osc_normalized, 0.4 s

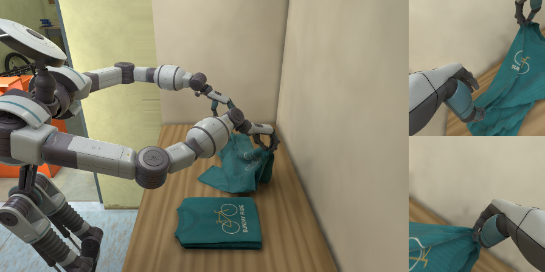R 991 138 233, 31 4 -95, 94 11 31, 0, tips 23 53 151, 29 73 154, 6 72 154. L 805 520 219, 16 -1 -99, -98 11 -16, 55, tips 21 -20 153, 30 -96 155, 6 -96 155. Base. Camera 709 -1120 994, -1 88 -48, 100 0 -1

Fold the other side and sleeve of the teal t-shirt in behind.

[0.000, 0.000, 0.000, 0.000, 0.000, 0.000, 1.00, 0.000, 0.000, 0.000, 0.000, 0.000, 0.000, 0.000, 0.000, 0.000, -0.133, -0.535, -0.088, 0.009, 0.091, -0.105, -0.05, -0.001, 0.017, 0.000, 0.002, -0.009, 0.000, 0.000, -0.019, 0.000, 0.000, 0.000, 0.000]
